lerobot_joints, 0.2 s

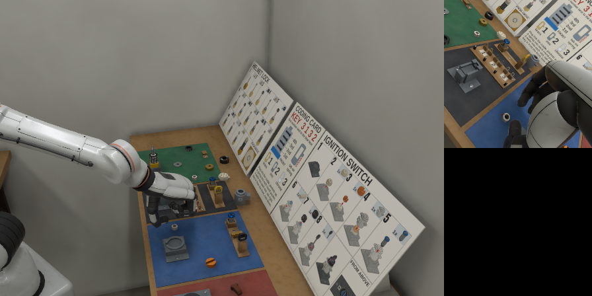R joints 49 -14 127 23 45 -68, 430 -273 38, 4 0 -100, 97 -26 4, 15, tips 24 41 155, 25 93 157, 9 62 105, -14 57 94, -30 55 85. Torso joints 329. Base. Camera -207 -997 800, 66 57 -49, 64 -76 -1
{"j1.pos": 48.8, "j2.pos": -14.2, "j3.pos": 127.4, "j4.pos": 23.5, "j5.pos": 44.6, "j6.pos": -67.8, "grip.pos": 11, "thumb_x.pos": 24.4, "thumb_y.pos": 40.9, "thumb_z.pos": 154.7, "index_x.pos": 24.5, "index_y.pos": 92.6, "index_z.pos": 156.8, "middle_x.pos": 9.1, "middle_y.pos": 61.8, "middle_z.pos": 105.2, "ring_x.pos": -14.0, "ring_y.pos": 57.3, "ring_z.pos": 93.6, "little_x.pos": -29.9, "little_y.pos": 55.1, "little_z.pos": 84.9, "t1.pos": 329.0, "forward.pos": 0.0, "left.pos": 0.0, "turn_left.pos": 0.0}

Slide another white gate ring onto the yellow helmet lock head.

{"j1.pos": 49.2, "j2.pos": -13.8, "j3.pos": 127.7, "j4.pos": 23.5, "j5.pos": 44.0, "j6.pos": -68.2, "grip.pos": 11, "thumb_x.pos": 24.7, "thumb_y.pos": 40.6, "thumb_z.pos": 154.2, "index_x.pos": 24.5, "index_y.pos": 92.6, "index_z.pos": 156.9, "middle_x.pos": 9.0, "middle_y.pos": 61.9, "middle_z.pos": 105.7, "ring_x.pos": -14.1, "ring_y.pos": 57.8, "ring_z.pos": 93.4, "little_x.pos": -29.5, "little_y.pos": 55.0, "little_z.pos": 85.0, "t1.pos": 329.0, "forward.pos": -0.1, "left.pos": 0.0, "turn_left.pos": 0.0}
